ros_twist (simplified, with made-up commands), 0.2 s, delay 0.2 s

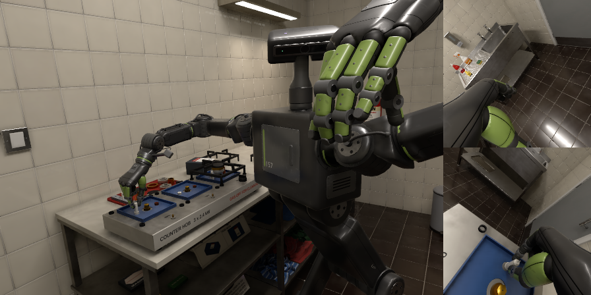R 445 -343 968, 4 1 -100, 91 42 4, 0, tips 15 37 124, 16 59 125, 7 45 63, -10 43 56, -22 42 51. L 325 428 1301, 0 0 -100, -100 0 0, 96, tips 15 12 123, 21 -106 124, 4 -106 125, -13 -107 122, -28 -104 102. Base. Camera 598 635 1350, -44 -87 -21, -88 46 -6

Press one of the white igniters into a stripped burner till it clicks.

right_twist: {linear: {x: -0.004, y: -0.002, z: -0.019}, angular: {x: 0.00, y: 0.00, z: 0.00}}
right_gripper: {position: 0.000}
right_thumb: {thumb_x: 0.000, thumb_y: 0.007, thumb_z: -0.002}
right_index: {index_x: 0.000, index_y: -0.008, index_z: -0.003}
right_middle: {middle_x: 0.000, middle_y: 0.000, middle_z: 0.000}
right_ring: {ring_x: 0.000, ring_y: 0.000, ring_z: 0.000}
right_little: {little_x: 0.000, little_y: 0.000, little_z: 0.000}
left_twist: {linear: {x: -0.003, y: 0.002, z: 0.000}, angular: {x: 0.00, y: 0.00, z: 0.00}}
left_gripper: {position: 0.096}
left_thumb: {thumb_x: 0.000, thumb_y: 0.000, thumb_z: 0.000}
left_index: {index_x: 0.000, index_y: 0.000, index_z: 0.000}
left_middle: {middle_x: 0.000, middle_y: 0.000, middle_z: 0.000}
left_ring: {ring_x: 0.000, ring_y: 0.000, ring_z: 0.000}
left_little: {little_x: 0.000, little_y: 0.000, little_z: 0.000}
cmd_vel: {linear: {x: 0.000, y: 0.000}, angular: {z: 0.00}}
